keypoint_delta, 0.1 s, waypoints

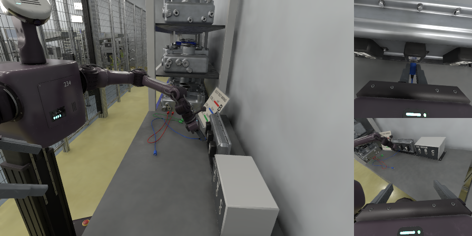R -283 259 317, 60 56 57, 57 21 -80, 110. L 159 509 912, 56 82 -3, -5 0 -100, 16. Base. Camera 1433, 1 40 92, 100 -3 0

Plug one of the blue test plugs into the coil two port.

R502501499 L508501500503498514502498482 B500500500
